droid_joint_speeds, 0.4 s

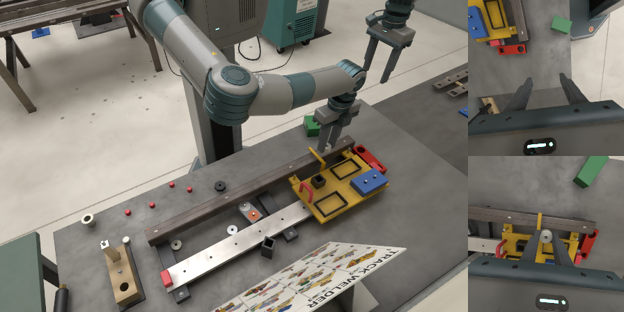R joints 81 3 -102 93 -99 79 -84, 511 100 136, -2 -1 -100, 6 100 -1, 31. L joints 88 73 -93 134 86 -87 150, 424 362 258, 0 0 -100, -100 3 0, 69. Torso joints 830. Base. Camera 926 -448 835, -58 30 -76, 51 86 -5

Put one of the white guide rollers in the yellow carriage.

[-0.10, -0.46, 0.00, -0.69, 0.03, -0.03, -0.31, 0.84, 0.00, -0.01, 0.00, 0.00, 0.00, 0.00, 0.01, 0.46, 0.000, 0.000, 0.000, 0.000]
